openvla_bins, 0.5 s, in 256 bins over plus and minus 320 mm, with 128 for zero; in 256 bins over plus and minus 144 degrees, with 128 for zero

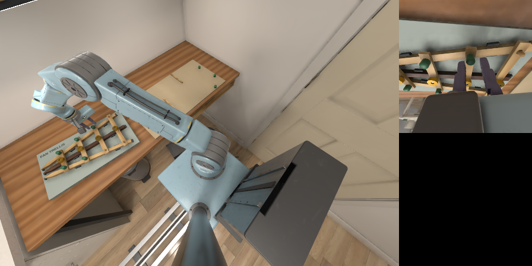R -570 -34 681, 0 44 90, 57 -74 36, 25. Base. Camera 1546, 0 -44 -90

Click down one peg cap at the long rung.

131 126 133 128 128 128 88 128 128 128
